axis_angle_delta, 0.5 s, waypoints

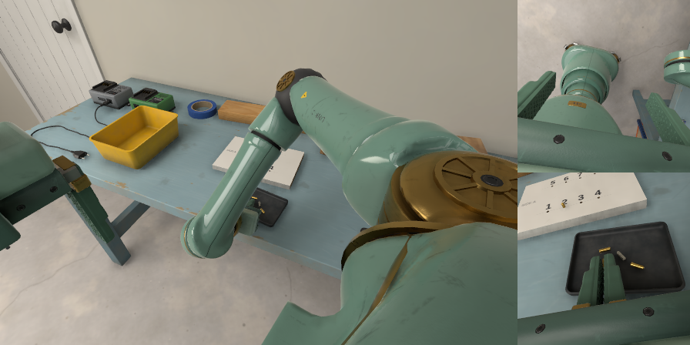R 401 -409 24, 21 -84 -51, -97 -24 -1, 4. L 346 -45 306, 0 0 -100, 0 -100 0, 110. Camera 129 -68 523, 43 -61 -67, -82 -58 0

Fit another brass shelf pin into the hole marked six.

right position: 1.3 -2.6 3.7; rotation: 0.86 -0.23 -0.45 19.0; gripper: 0.0
left position: 0.0 0.0 0.0
